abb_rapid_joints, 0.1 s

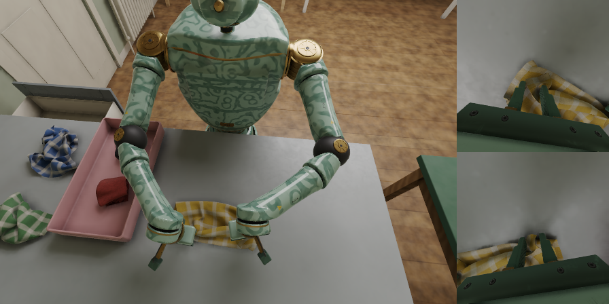R joints 84 9 -67 54 101 -115 82, 635 -94 26, 0 0 -100, -5 -100 0, 27. L joints 89 20 -81 72 112 -110 102, 600 113 38, 0 0 -100, 27 -96 0, 30. Torso joints 230. Base. Camera 731 76 764, -51 -6 -86, -11 99 -1
T_ROB_R: MoveAbsJ [83.8,8.7,-67.2,54.3,101.4,-115.4,82.1], vmax, fine, tool0;
T_ROB_R: g_MoveTo 27.2;
T_ROB_L: MoveAbsJ [89.2,19.7,-80.6,71.8,111.9,-109.9,102.0], vmax, fine, tool0;
T_ROB_L: g_MoveTo 29.9;
Set_torso [230.4];
Set_base [0.0,0.0,0.0];

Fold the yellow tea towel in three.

T_ROB_R: MoveAbsJ [83.8,8.6,-67.2,54.3,101.4,-115.5,82.2], vmax, fine, tool0;
T_ROB_R: g_MoveTo 18.2;
T_ROB_L: MoveAbsJ [89.2,19.5,-80.6,71.4,111.8,-109.9,101.8], vmax, fine, tool0;
T_ROB_L: g_MoveTo 20.0;
Set_base [0.2,0.0,0.0];
